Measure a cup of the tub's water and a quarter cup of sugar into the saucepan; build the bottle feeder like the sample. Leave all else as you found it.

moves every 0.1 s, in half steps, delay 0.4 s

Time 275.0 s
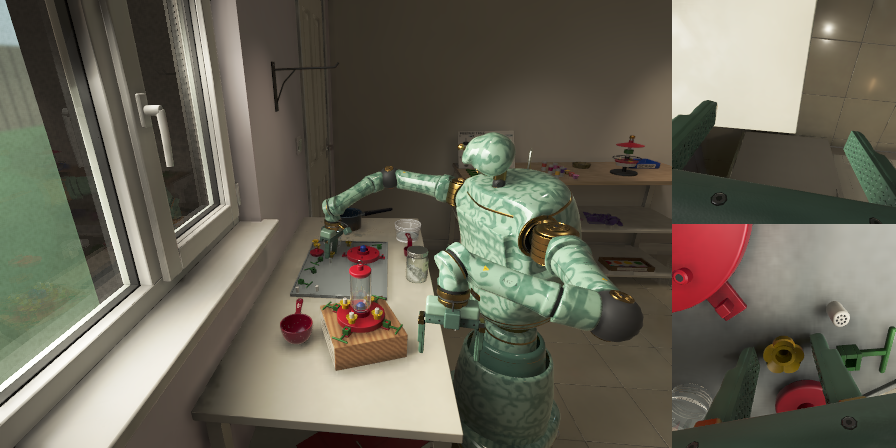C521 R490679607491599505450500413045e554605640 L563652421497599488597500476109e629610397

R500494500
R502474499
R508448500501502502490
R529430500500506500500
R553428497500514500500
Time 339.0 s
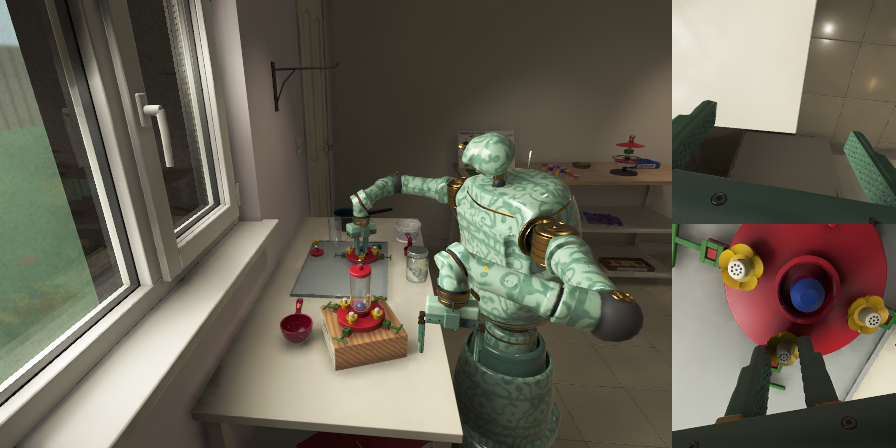C521 R521669590499600502591500542024e562614649 L563652421497599488597500476109e629610397

R509480589514512504509
R529496602516516506500
R549508600518518505500
R567518589520518505500
R575524574518516503500
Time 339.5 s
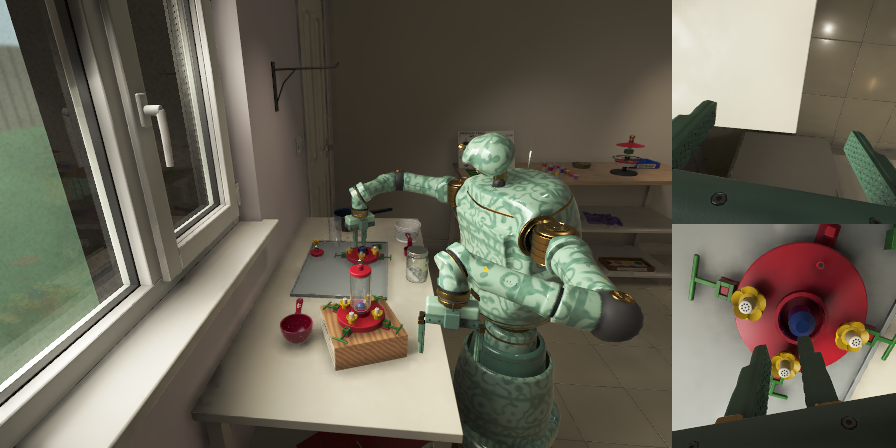C521 R519664598498600505592500539024e566611652 L563652421497599488597500476109e629610397

R571532546513512502500
R560536520509508502500
R535526507
hold
R502500499
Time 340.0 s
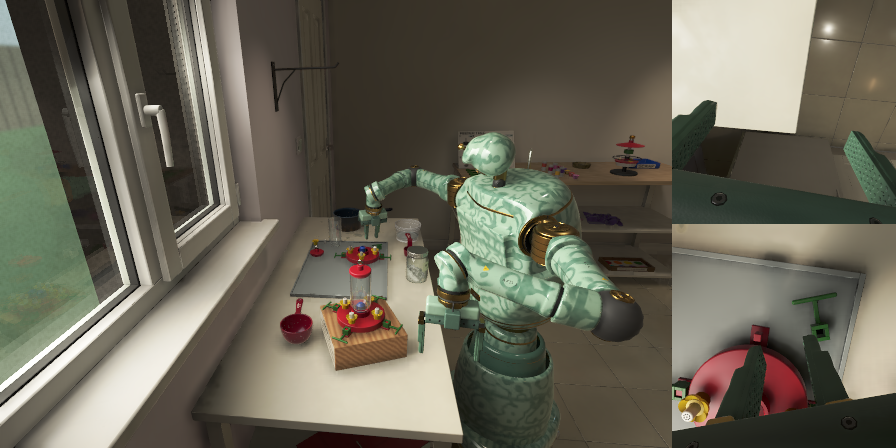C521 R533666622495598521597500525033e585611664 L563652421497599488597500476109e629610397

hold
R502502499
R504514499
R505526496
R505528496
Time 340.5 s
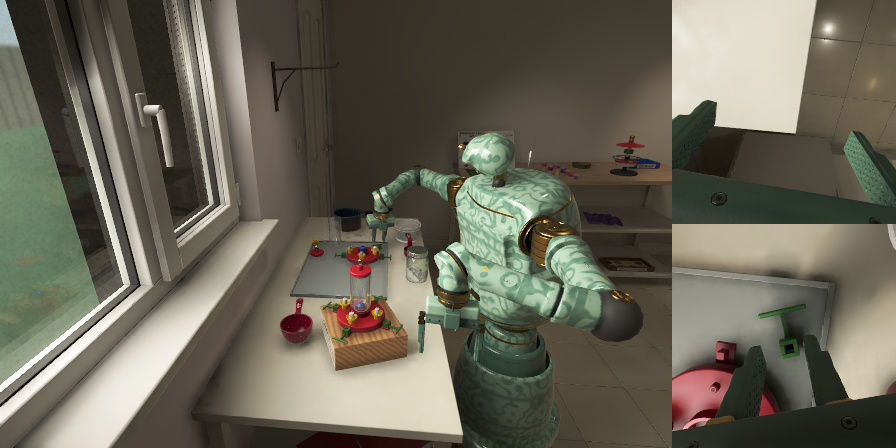C521 R541671625495597525598500521033e590611666 L563652421497599488597500476109e629610397

R504522499
R502514499
R500506500500500500475
hold
hold
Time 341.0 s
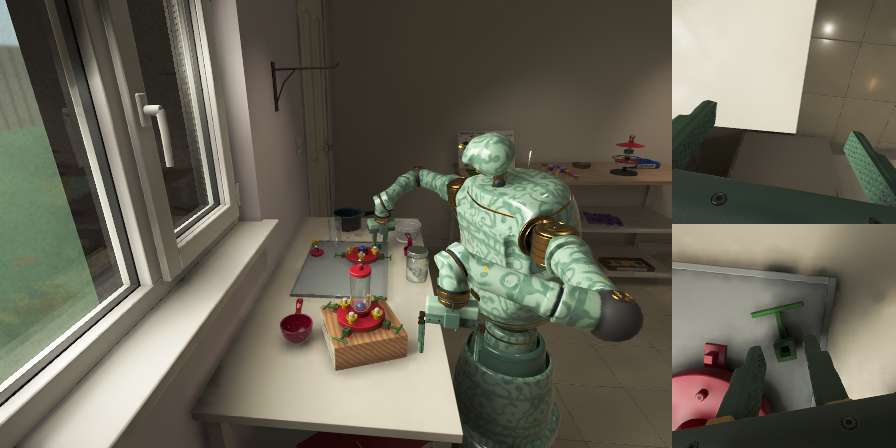C521 R542676624495597525598500521033e590612666 L563652421497599488597500476109e629610397

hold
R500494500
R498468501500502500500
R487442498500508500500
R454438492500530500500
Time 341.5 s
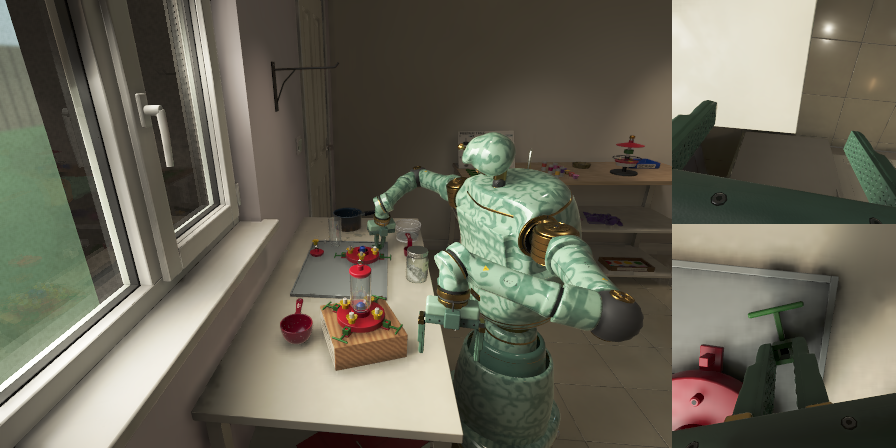C521 R542678624495597525598500521016e590612666 L563652421497599488597500476109e629610397

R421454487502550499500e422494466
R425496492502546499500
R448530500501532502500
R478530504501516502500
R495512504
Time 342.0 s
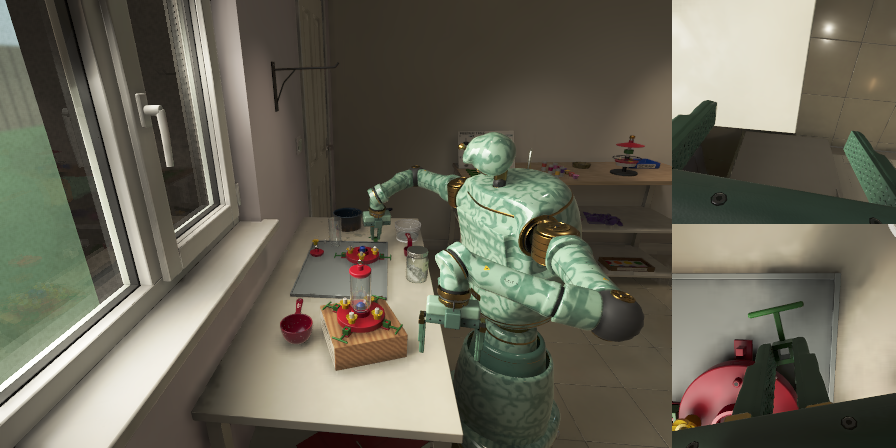C521 R535667623499597525600500506017e586611665 L563652421497599488597500476109e629610397

hold
hold
hold
hold
R502500499
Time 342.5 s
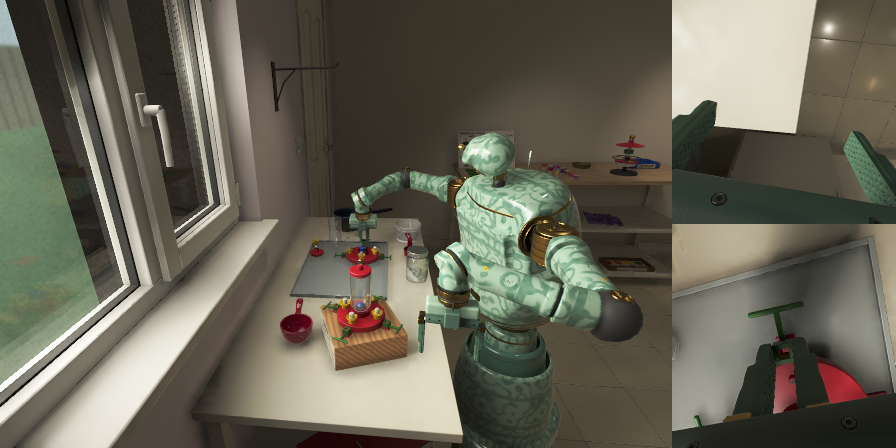C521 R526671623504597526599500486016e575612659 L563652421497599488597500476109e629610397

hold
hold
R500508500
R499516498
R501518498
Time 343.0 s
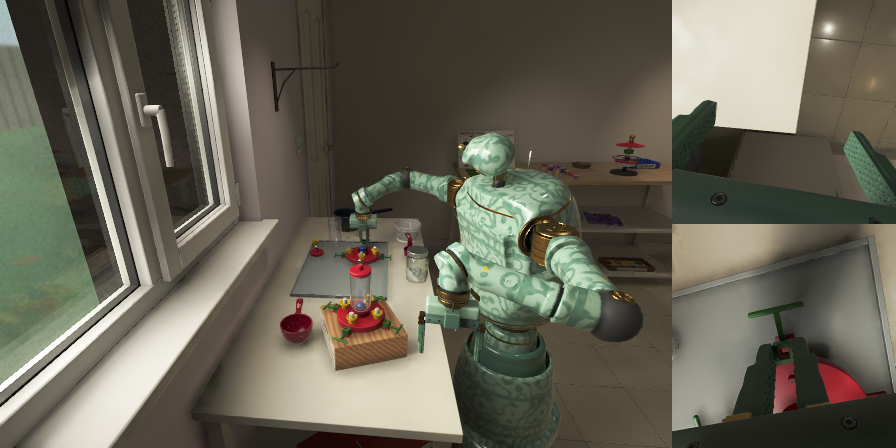C521 R526671623504597526599500486016e575612659 L563652421497599488597500476109e629610397

R502518499
R502522499
R500528500
R501532502
R502530501
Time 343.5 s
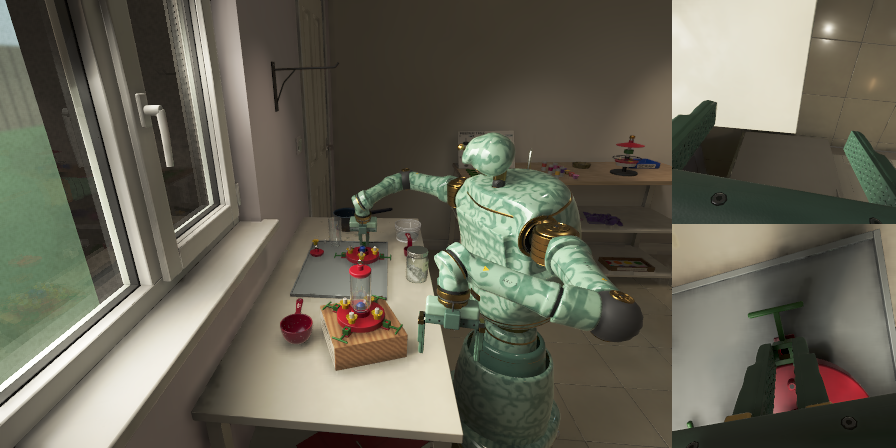C521 R526674623504597526599500486016e575613659 L563652421497599488597500476109e629610397

R502530501
R502526501
R502512501
R502498501
R502496501
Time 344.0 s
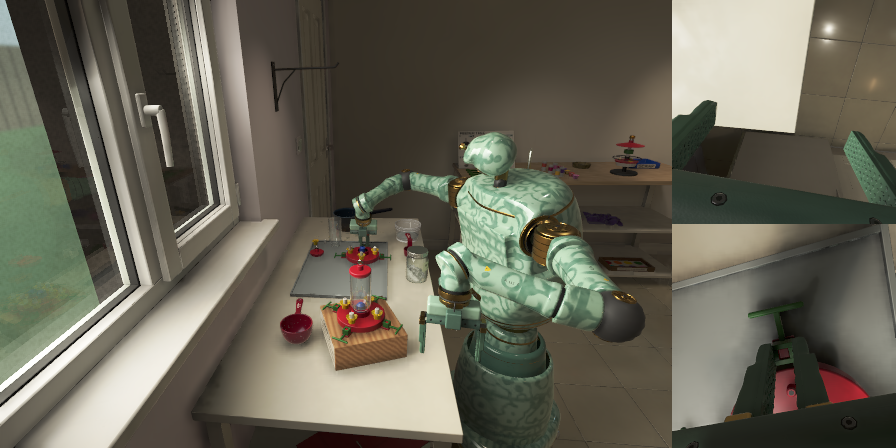C521 R526677623503596526599501486016e575614659 L564652421497599488597500475109e629610397

hold
R502496499
hold
hold
R500500500
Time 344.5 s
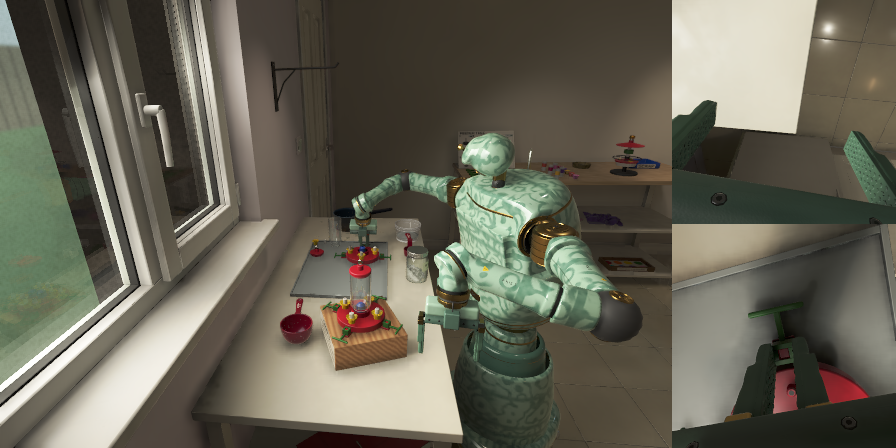C521 R526677623504596526599500486016e575614659 L563652421497599488597500476109e629610397

R500502500500500500512
hold
hold
hold
R499496498
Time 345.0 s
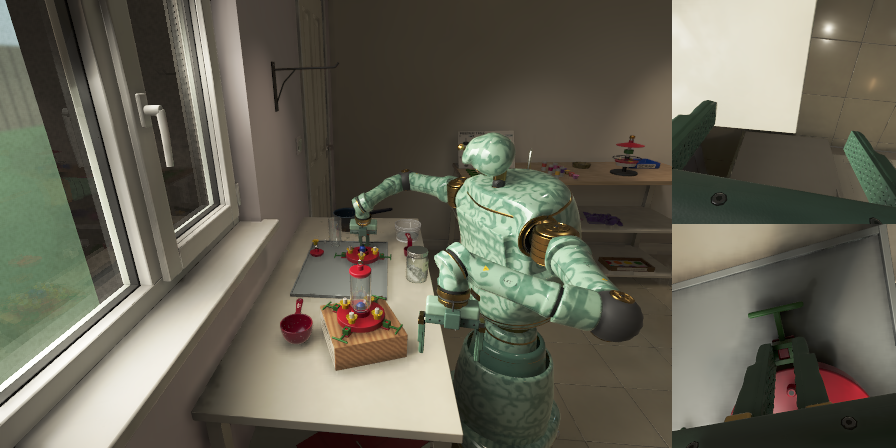C521 R526677623504596526599500486016e575613659 L563652421497599488597500476109e629610397

R491474492498492499500
R475448486496482499500
R452428491491460496500
R432422501486440494540
R423424514483430492540
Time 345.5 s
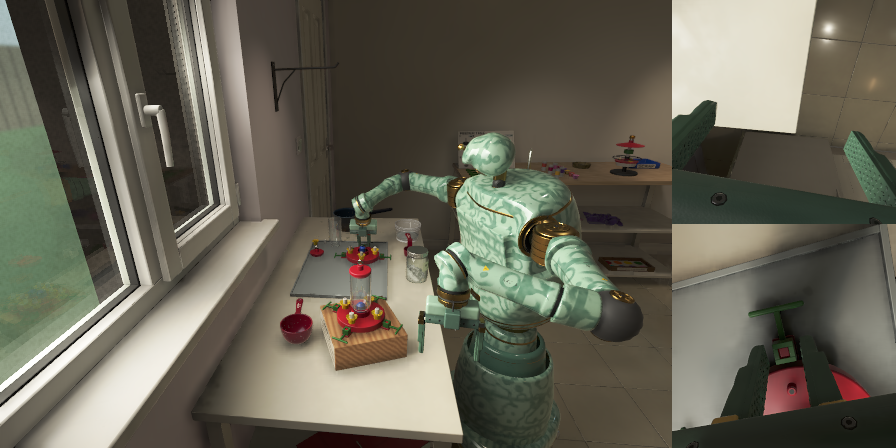C521 R525677623504596526599500486028e575614659 L563652421497599488597500476109e629610397

R422428524484426494540
R424432534484424494515
R428438539484426494500
R440454546484432496500
R454472549487442498500
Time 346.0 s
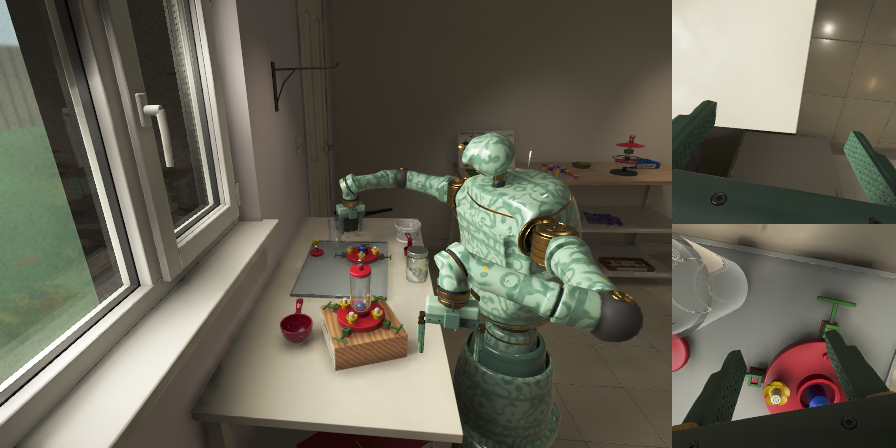C521 R509657623499599515594496534080e570610656 L563652421497599488597500476109e629610397

R476486534493466498500
R493496512
hold
R500500500501500502500
R501500502
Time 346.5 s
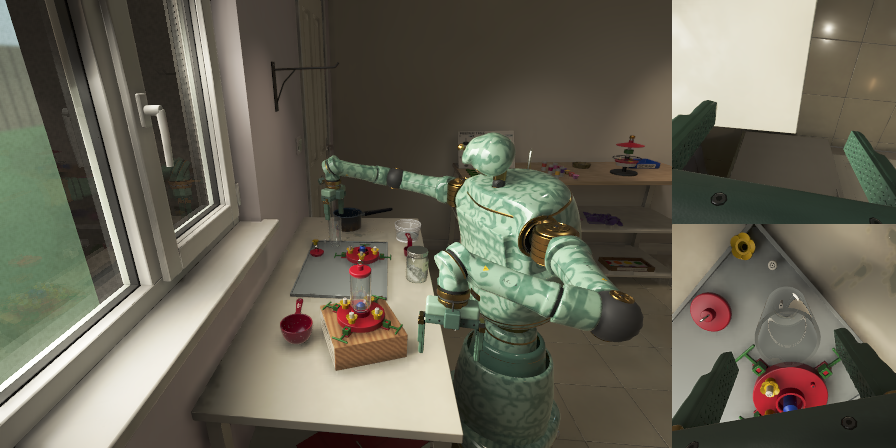C521 R494645633500600501561500580083e562609649 L563652421497599488597500476109e629610397

hold
R502502499
R504520501
R507538502
R507542502
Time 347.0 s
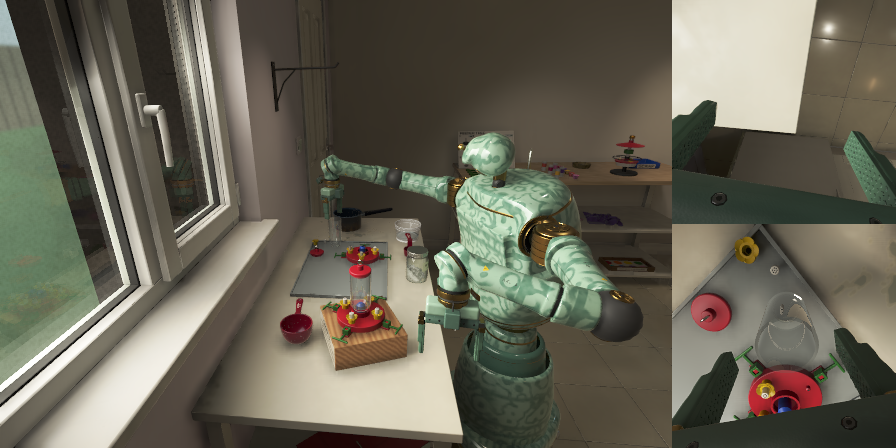C521 R493644635500600500556500583083e562609648 L563652421497599488597500476109e629610397

R504534501e506506507
R502520499
R500506500500500500465
R500502500
hold
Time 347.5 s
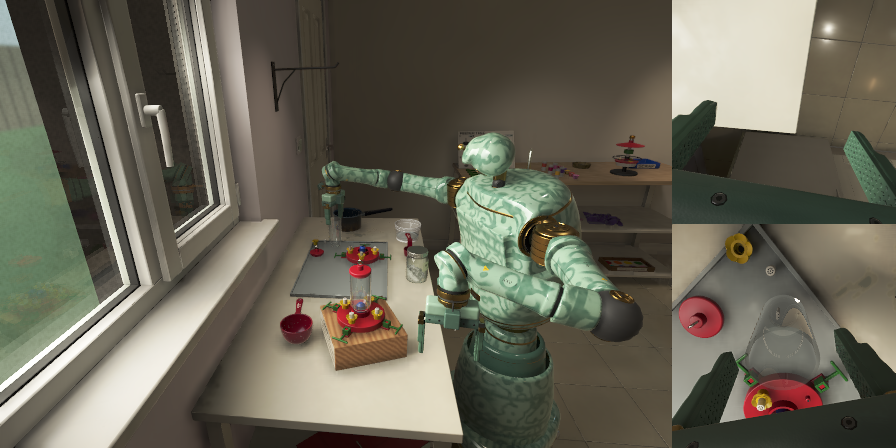C521 R494651635500600500556500583083e563612650 L563652421497599488597500476109e629610397

hold
R502496499
R502472499
R505444496500496500500
R518420482500484500500
